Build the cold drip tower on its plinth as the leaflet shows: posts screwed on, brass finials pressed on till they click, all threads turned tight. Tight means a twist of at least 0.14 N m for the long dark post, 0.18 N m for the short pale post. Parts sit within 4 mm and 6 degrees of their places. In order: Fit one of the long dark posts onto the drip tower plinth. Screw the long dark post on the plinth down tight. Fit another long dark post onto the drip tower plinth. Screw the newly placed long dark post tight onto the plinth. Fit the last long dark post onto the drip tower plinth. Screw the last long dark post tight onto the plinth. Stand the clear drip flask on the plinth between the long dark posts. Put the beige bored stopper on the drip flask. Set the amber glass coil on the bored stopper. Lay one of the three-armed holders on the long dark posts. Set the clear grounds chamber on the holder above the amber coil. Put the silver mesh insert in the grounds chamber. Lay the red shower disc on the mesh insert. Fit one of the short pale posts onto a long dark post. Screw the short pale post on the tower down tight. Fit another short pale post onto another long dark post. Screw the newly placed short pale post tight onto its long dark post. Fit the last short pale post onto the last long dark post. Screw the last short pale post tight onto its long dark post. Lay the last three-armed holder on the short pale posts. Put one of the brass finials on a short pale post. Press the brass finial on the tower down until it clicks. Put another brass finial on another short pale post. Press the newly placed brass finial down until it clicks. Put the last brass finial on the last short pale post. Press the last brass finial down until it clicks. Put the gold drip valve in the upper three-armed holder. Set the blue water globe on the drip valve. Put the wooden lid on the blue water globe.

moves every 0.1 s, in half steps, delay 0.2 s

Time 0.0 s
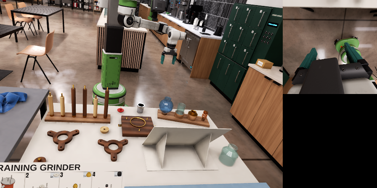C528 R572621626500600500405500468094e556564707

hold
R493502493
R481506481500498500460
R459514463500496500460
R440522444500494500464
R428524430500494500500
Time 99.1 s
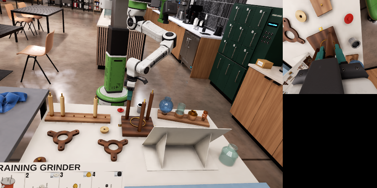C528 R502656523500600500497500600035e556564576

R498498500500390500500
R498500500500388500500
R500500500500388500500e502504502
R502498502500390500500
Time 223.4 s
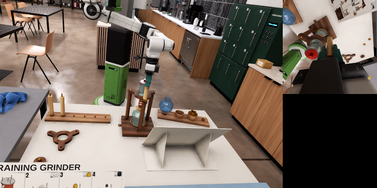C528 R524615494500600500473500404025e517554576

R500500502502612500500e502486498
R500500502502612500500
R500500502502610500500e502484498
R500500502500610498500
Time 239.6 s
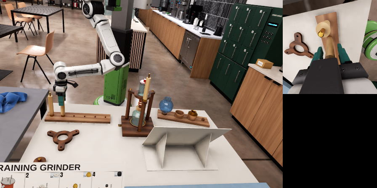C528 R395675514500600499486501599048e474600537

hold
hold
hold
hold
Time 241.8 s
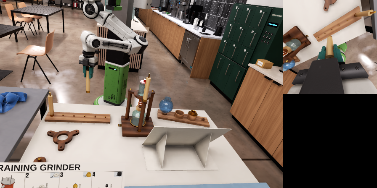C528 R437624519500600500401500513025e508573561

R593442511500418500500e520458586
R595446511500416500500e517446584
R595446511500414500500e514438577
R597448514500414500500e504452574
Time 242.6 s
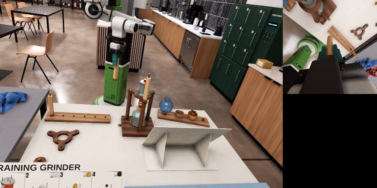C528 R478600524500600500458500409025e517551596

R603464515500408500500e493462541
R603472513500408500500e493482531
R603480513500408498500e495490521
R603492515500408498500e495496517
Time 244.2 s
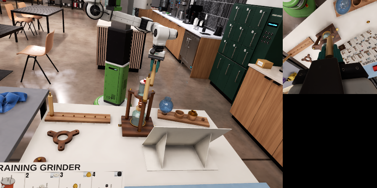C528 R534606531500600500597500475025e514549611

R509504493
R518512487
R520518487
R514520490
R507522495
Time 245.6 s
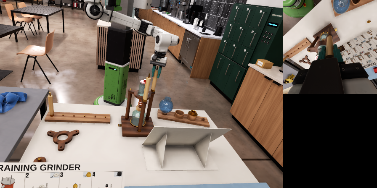C528 R538614528500600500597500474025e514554607

R500502500500580500500
R500502500500600500500
R500502500500606500500e502486500
R500502500500606500500
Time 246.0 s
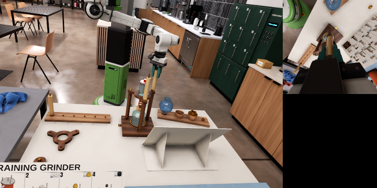C528 R538614528500600500579500439025e515552607

R500502500500604500500
R500502500500604498500e502490500
R500502500500604498500
R500502500500604500500e502486500
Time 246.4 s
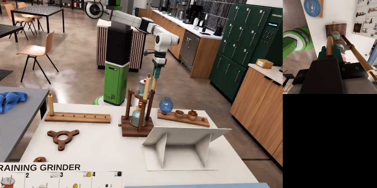C528 R538614528500600500515500401025e515550607

R500502500500604498500
R500502500500606498500
R500502500500604500500e502490498
R500502498500604500500
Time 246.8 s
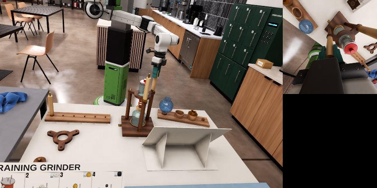C528 R538614528500600500441500419025e515547607

R500502498500604498500
R500502498498604498500e500494502
R500502498498604500500
R498502498500604500500e502490498
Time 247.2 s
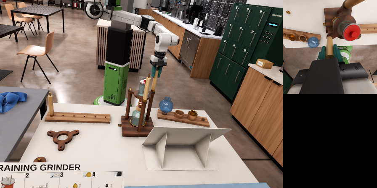C528 R538614528500600500402500482025e516546607

R498502498498604498500
R498502498498604500500
R498502498500604500500e500494500
R498502498498604500500
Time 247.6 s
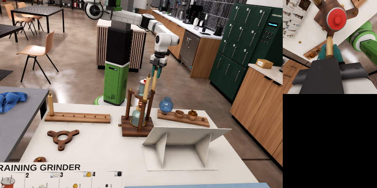C528 R538614528500600500417500556025e516544607

R498502500498604500500
R498502500500604500500e500496502
R498502500500604500500
R498502500500604500500e500496500
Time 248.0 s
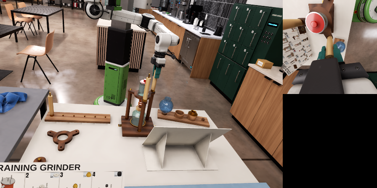C528 R538614528500600500479500598025e516543606

R498504500500598500510
R498504500500562500500
hold
R498500500500504500500
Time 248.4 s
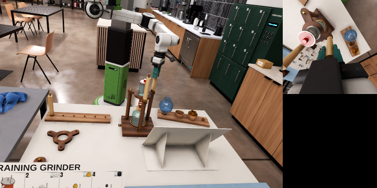C528 R538614528500600500549500587025e516542606

R500498500500494500500e500496502
R500498500498454500500e500498502
R500498500500412500500
R500498500500392500500e500502502
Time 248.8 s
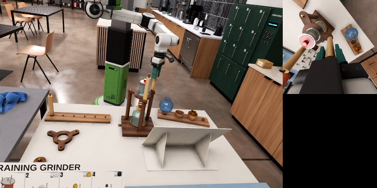C528 R538615528500600500547500588035e516542606

R500500498500390500500
R500500500500388500500e500502500
R500498500500388500500
R500498502500390500500
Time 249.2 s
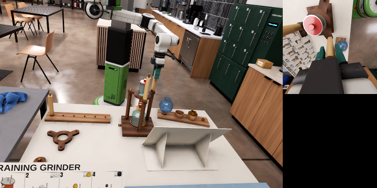C528 R538615528500600500472500596035e516543606

R500500502500390500500e500502500
R500500500500388500500
R500500500500388500500
R500500500500390500500e497510504
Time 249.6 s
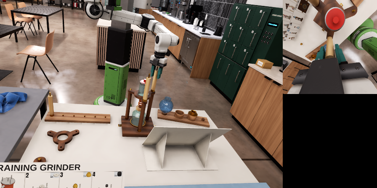C528 R538615528500600500410500544035e516544607

R500500500500390500500
R500498500500388500500e500502498
R500500500500388500500
R500500500500390500500
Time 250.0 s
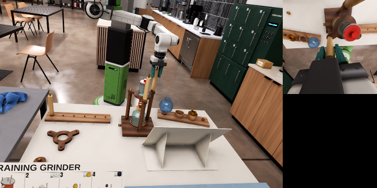C528 R538615528500600500407500464035e516546607

R498500500500390500500e498510502
R498498500500388500500
R500498502500388500500e500504498
R500500502500390500500
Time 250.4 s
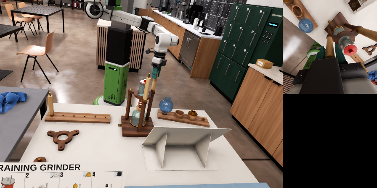C528 R538615528500600500463501407035e515548607

R500500500500390500500
R500500500500388500500e498510500
R500500500500388500500
R500498500500390500500
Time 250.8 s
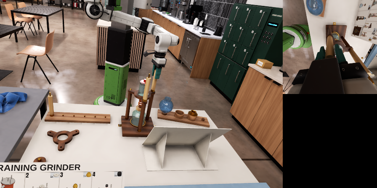C528 R538615528500600501543501410035e515550607

R498500500500396500500e498510502
R500500500500434500500
hold
hold
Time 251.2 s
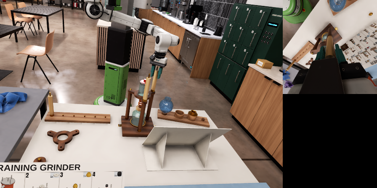C528 R538615528499600501594501465035e515552606

R498498500500500500465
hold
R500500500
hold
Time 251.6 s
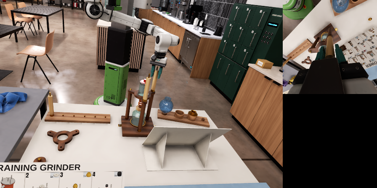C528 R538614528499600501595501469035e515552606

hold
hold
hold
hold
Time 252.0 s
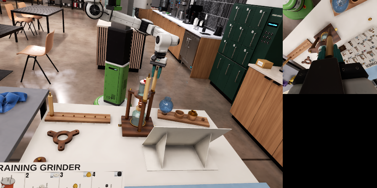C528 R538615528499600501595501469025e515552606

R500498502500500500500
hold
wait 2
R500500500500546500500
R500500500500592500500
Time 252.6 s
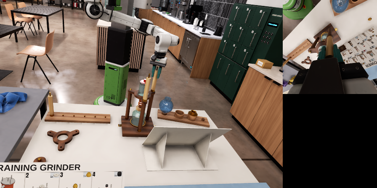C528 R538615528500600500595500469025e514552607

R500500500500610500500e502486502
R500500500500610500500
R500500500500610500500e502486500
R500500500500612500500
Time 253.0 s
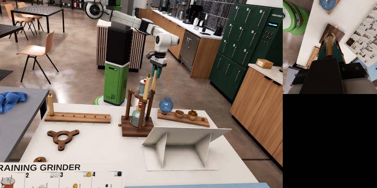C528 R538615528500600500566500425025e515551607

R500500500500612500500e502488502
R500500500500612500500
R500500500500610500500e502488500
R500500500500610500500
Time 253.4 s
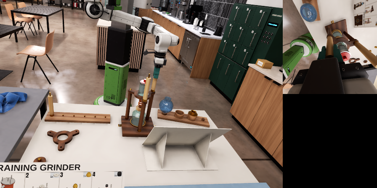C528 R538615528500600500490500401025e515549607

R500500500500612500500e502486500
R500500498500612500500
R500500498500612500500
R498500498500612500500e500494502
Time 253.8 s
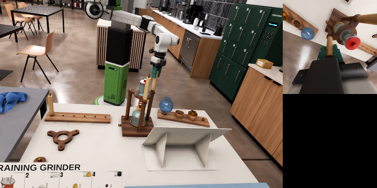C528 R538615528500600500420500440025e516546607

R498500498500610500500
R498500498500610500500e502488498
R498500498500612500500
R498500498500612500500
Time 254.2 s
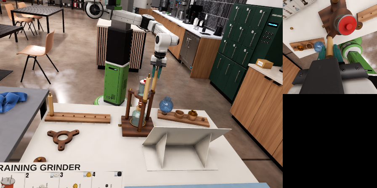C528 R538615528500600500402500518025e516545607

R498500500498612500500e500494502
R498500500500612500500
R498500498500612500500
R498500500500610500500e500496502
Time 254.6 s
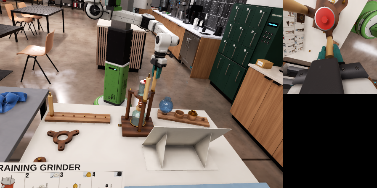C528 R538615528500600500446500584025e516543606

R498500500500610500500
R498500500500604500510e500494500
R498500500500566500500
R498500500500524500500
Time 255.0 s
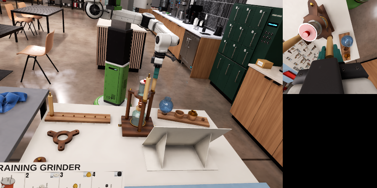C528 R538615528500600500525500597025e516542606

hold
hold
hold
hold
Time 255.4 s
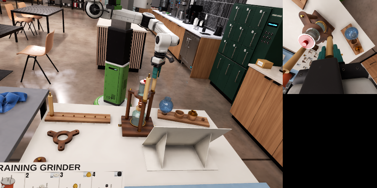C528 R538615528500600500553500585025e516542606

hold
R500498500500492500500
R500498500500454500500
R500500500500414500500e499502504
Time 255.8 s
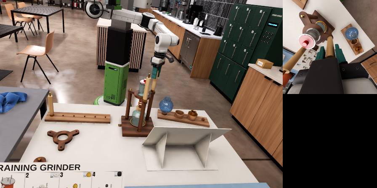C528 R538615528500600500552500585035e516542606

R500500500500394500500
R500498500500390500500e500502502
R500498500498388500500
R500500500500388500500e500500500
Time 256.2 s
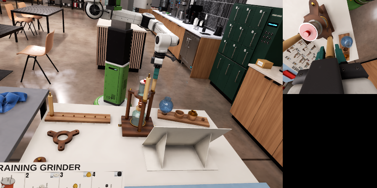C528 R538615528500600500502500600035e516543606

R500500500500388500500
R500498500500390500500
R500498502500390500500e500504500
R500500500500388500500
